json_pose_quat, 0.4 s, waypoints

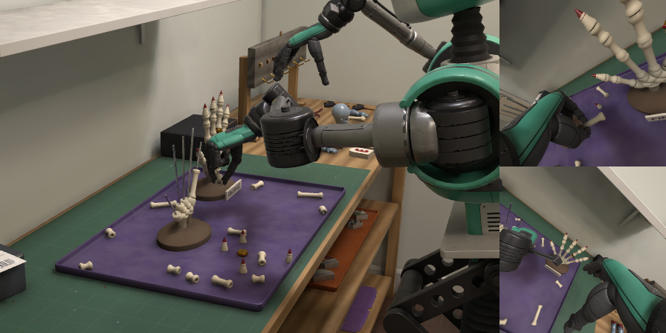R 461 -301 299, 0 0 -100, 100 0 0, 96, tips 15 -12 123, 21 106 124, 4 106 125, -13 107 122, -28 104 102. L 583 -91 98, 10 12 -99, -91 -39 -14, 0, tips 15 -35 124, 16 -56 125, 6 -45 63, -10 -43 56, -22 -42 51. Base. Camera -6 1385 644, 31 -90 -31, -94 -34 3
{"right": {"position": [0.461, -0.301, 0.299], "rotation": [0.001, -0.707, -0.707, 0.000], "gripper": 0.096, "thumb": [0.015, -0.012, 0.123], "index": [0.021, 0.106, 0.124], "middle": [0.004, 0.106, 0.125], "ring": [-0.013, 0.107, 0.122], "little": [-0.028, 0.104, 0.102]}, "left": {"position": [0.583, -0.091, 0.098], "rotation": [0.080, -0.833, 0.548, -0.008], "gripper": 0.000, "thumb": [0.015, -0.035, 0.124], "index": [0.016, -0.056, 0.125], "middle": [0.006, -0.045, 0.063], "ring": [-0.010, -0.043, 0.056], "little": [-0.022, -0.042, 0.051]}, "base": [0.000, 0.000, 0.000]}

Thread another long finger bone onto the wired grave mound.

{"right": {"position": [0.461, -0.300, 0.299]}, "left": {"position": [0.579, -0.089, 0.139], "rotation": [0.160, -0.739, 0.654, -0.019], "thumb": [0.016, -0.043, 0.122], "index": [0.017, -0.049, 0.123], "ring": [-0.011, -0.043, 0.056]}}
